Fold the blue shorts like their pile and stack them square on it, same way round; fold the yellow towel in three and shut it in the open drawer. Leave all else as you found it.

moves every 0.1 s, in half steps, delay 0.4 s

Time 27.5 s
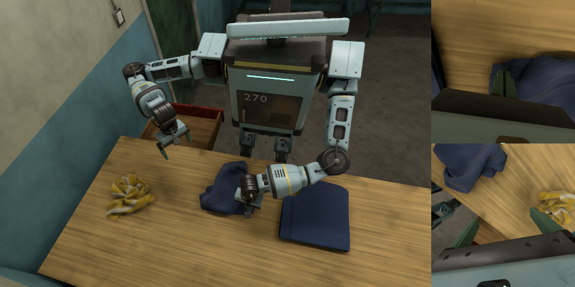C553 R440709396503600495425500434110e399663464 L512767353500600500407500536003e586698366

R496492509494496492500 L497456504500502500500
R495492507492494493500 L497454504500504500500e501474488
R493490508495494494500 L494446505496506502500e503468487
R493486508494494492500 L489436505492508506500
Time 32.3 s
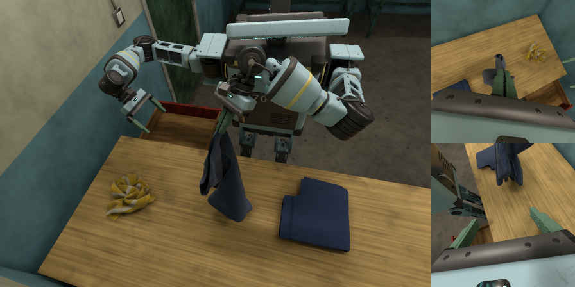C553 R423682413561574471457500410110e404655503 L490641362456582463436500577003e578634362

hold
hold
hold
hold
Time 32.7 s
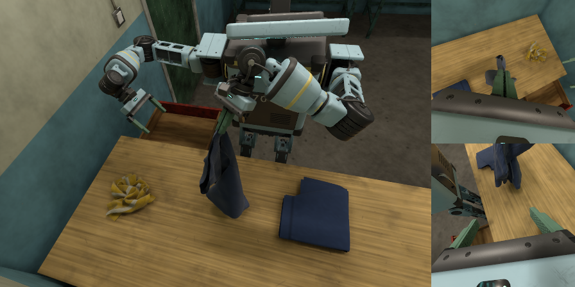C553 R423682413561574471457500410110e404655503 L490642362456582464436500577003e578634362

hold
hold
hold
hold
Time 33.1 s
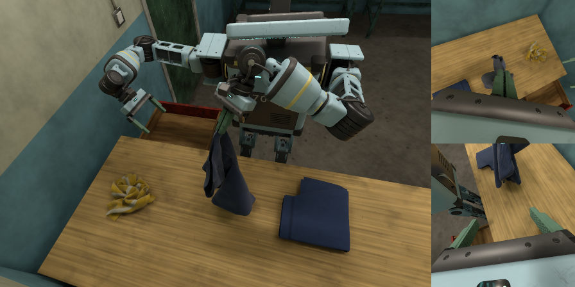C553 R423682413561574471457500410110e404655503 L490642362456582464436500577003e578634362

hold
hold
hold
hold
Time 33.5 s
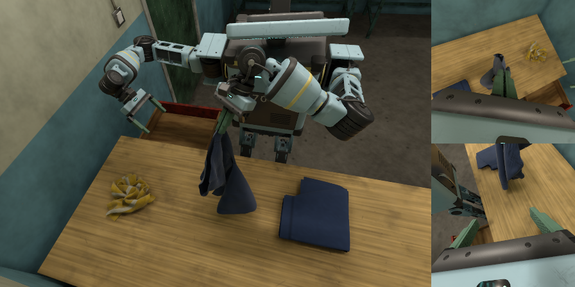C553 R423682413561574471457500410110e404655503 L490642362456582463436500577003e578634362

hold
hold
hold
hold
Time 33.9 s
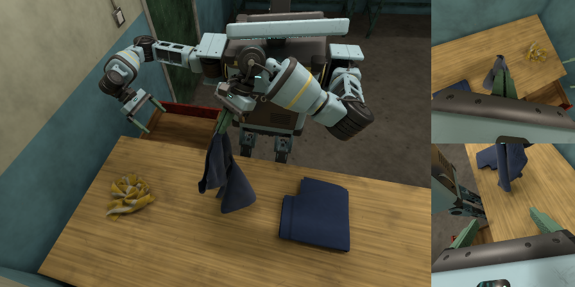C553 R423682413561574471457500410110e404655503 L490642362456582463436500577003e578634362

hold
hold
hold
hold
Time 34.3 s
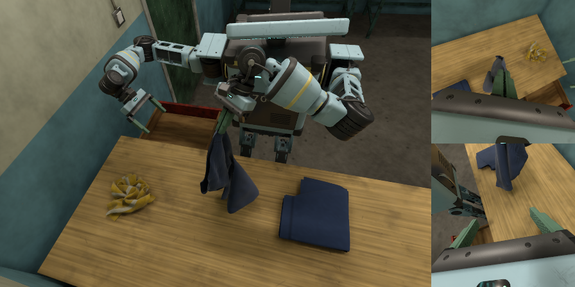C553 R423682413561574471457500410110e404655503 L490642362456582463436500577003e578634362

hold
hold
hold
hold
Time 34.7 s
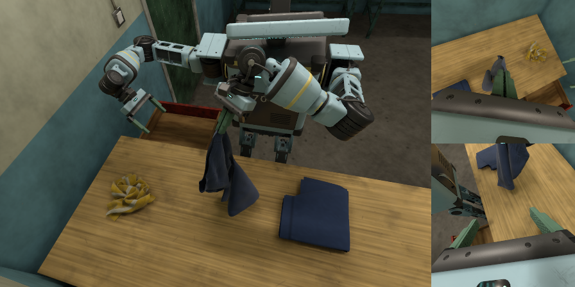C553 R423682413561574471457500410110e404655503 L490642362456582463436500577003e578634362

hold
hold
hold
hold
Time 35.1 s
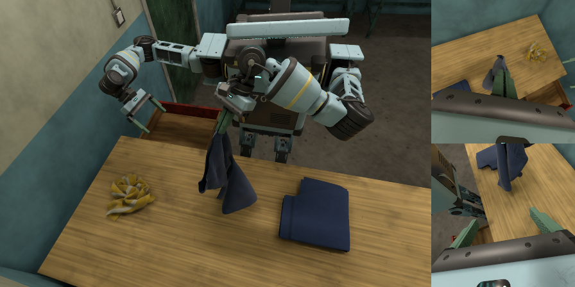C553 R423682413561574471457500410110e404655503 L490642362456582463436500577003e578634362

hold
hold
hold
hold
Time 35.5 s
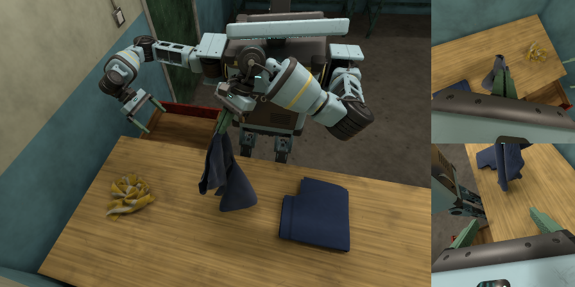C553 R423682413561574471457500410110e404655503 L490642362456582464436500577003e578634362

hold
hold
hold
hold
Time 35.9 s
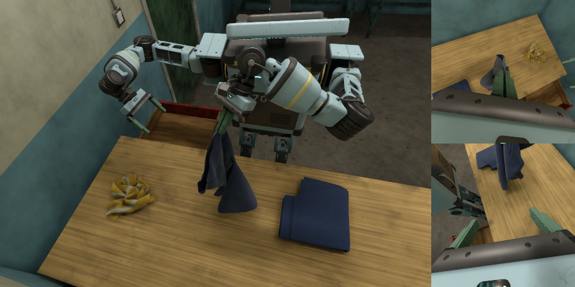C553 R423682413561574471457500410110e404655503 L490642362456582464436500577003e578634362

hold
hold
hold
hold
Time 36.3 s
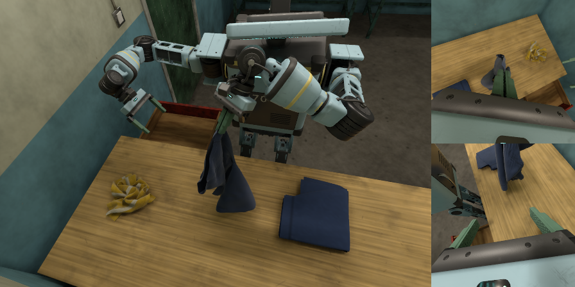C553 R423682413561574471457500410110e404655503 L490642362456582464436500577003e578634362

hold
hold
hold
hold
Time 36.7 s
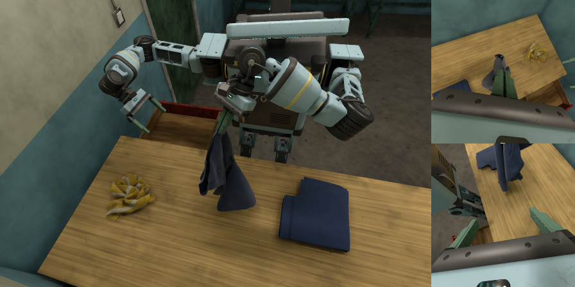C553 R423682413561574471457500410110e404655503 L490642362456582464436500577003e578634362

hold
hold
hold
hold
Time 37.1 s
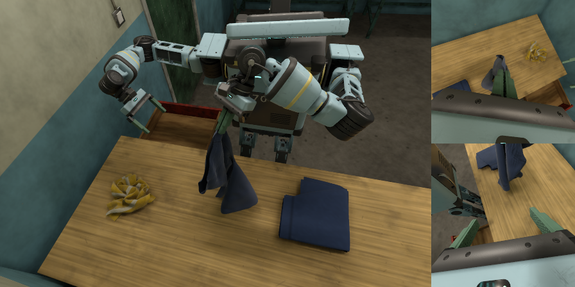C553 R423682413561574471457500410110e404655503 L490642362456582464436500577003e578634362

hold
hold
hold
hold
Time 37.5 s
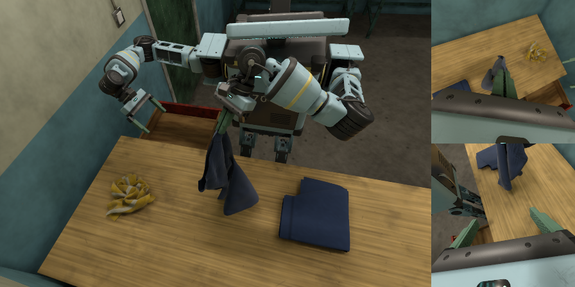C553 R423682413561574471457500410110e404655503 L490642362456582463436500577003e578634362

hold
hold
hold
hold
